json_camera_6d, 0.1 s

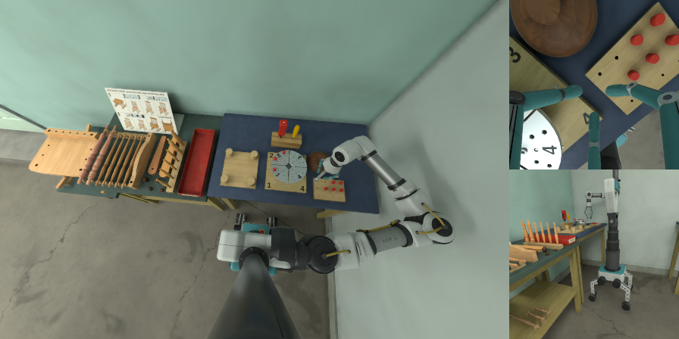R 366 38 948, 0 36 93, 15 92 -36, 37, tips 0 -25 199, 22 12 200, -22 13 199. Base. Camera 1852, -1 -36 -93
{"arm": {"position": [0.366, 0.038, 0.948], "rotation": [0.988, -0.143, 0.055, 0.153, 0.920, -0.360], "gripper": 0.037, "thumb": [0.000, -0.025, 0.199], "index": [0.022, 0.012, 0.200], "middle": [-0.022, 0.013, 0.199]}, "base": [0.000, 0.000, 0.000]}

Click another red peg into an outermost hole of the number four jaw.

{"arm": {"position": [0.417, 0.091, 0.966], "rotation": [0.988, -0.145, 0.050, 0.154, 0.918, -0.364], "gripper": 0.037, "thumb": [0.000, -0.024, 0.199], "index": [0.022, 0.012, 0.199], "middle": [-0.022, 0.013, 0.199]}, "base": [0.000, 0.000, 0.000]}
